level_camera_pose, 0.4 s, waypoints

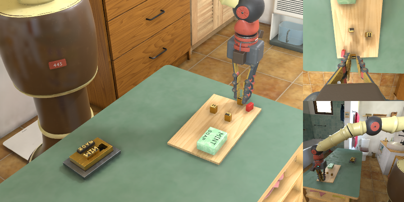R 219 748 1065, -1 100 1, -83 -1 56, 17. Camera 1592, -4 58 81, 100 7 0
R555687516499600501417499556017

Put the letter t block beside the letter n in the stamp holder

R553678516500600500417500556013
